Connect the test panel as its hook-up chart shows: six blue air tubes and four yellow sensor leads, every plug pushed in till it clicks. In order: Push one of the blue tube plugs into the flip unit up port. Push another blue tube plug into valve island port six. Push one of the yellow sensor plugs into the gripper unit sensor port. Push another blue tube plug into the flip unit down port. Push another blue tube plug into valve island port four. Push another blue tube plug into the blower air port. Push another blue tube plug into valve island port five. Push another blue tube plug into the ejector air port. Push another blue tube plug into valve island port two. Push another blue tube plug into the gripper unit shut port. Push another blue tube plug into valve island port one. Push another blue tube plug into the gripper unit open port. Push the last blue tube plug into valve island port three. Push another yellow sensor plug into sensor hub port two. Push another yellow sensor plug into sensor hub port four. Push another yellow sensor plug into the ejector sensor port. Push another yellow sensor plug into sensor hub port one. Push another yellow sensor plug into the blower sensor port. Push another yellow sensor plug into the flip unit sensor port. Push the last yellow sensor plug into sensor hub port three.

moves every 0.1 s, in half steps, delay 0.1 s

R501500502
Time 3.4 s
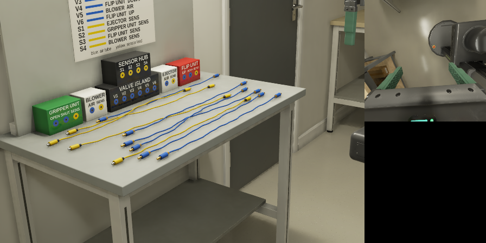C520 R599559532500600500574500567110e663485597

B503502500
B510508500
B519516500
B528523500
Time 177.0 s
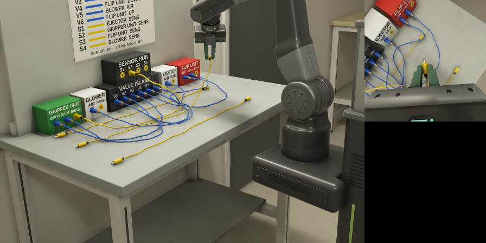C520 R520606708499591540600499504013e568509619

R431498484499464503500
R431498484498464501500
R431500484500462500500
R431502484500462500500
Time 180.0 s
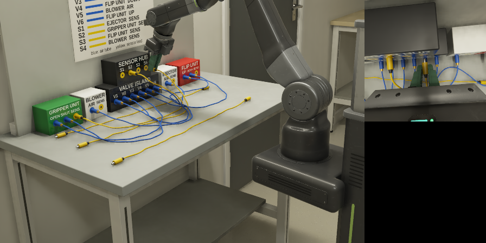C520 R467616713469592526564500577013e540523636

R485498513
R483498514
R480498518
R484498516
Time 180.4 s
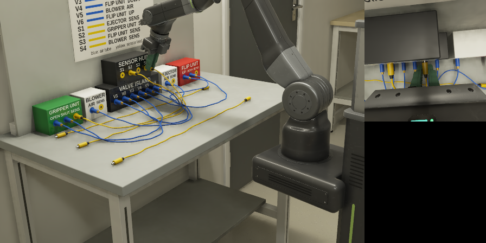C520 R464616715470592525564500577013e538525638

hold
R498500504
R503500498
R505500497
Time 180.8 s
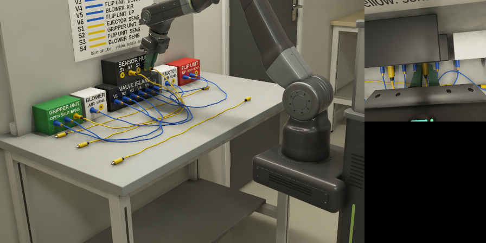C520 R463616716470592525564500577012e537525638

hold
hold
R505500497500500500514
hold
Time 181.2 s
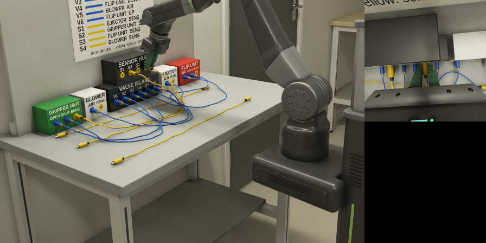C520 R463616716469591526564500577012e538524637

hold
hold
hold
hold
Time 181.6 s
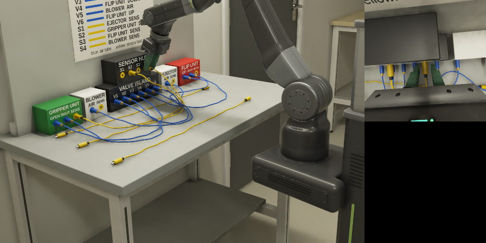C520 R464616716469591526564500577026e538524637

R508492493
R519482485
R535470473500504500500
R554458465500510500500
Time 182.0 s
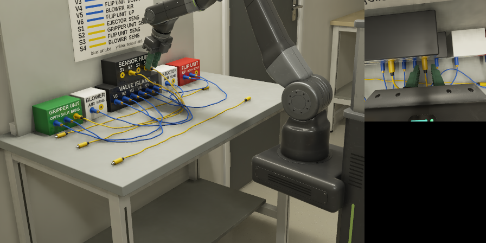C520 R467614714469591526564500577026e540523636

R564456466500520500500
R560464475500528500500
R552474487500534500500
R551476496500536500500
